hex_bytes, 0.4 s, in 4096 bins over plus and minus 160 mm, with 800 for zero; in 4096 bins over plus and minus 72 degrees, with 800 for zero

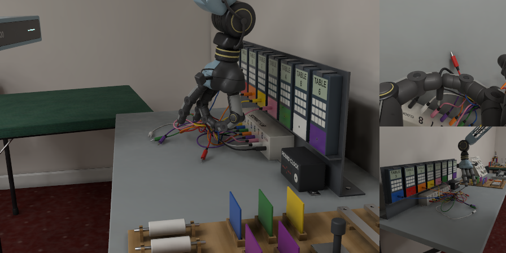R 59 311 1104, -16 99 7, -69 -16 70, 0, tips 0 -13 158, 30 95 176, 0 7 161, -30 95 176. Base. Camera 411, -1 27 96, 100 3 0

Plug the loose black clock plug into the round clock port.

A9F32C75E7DE7C49ABFFF800800800800800800800800800800800800800800800
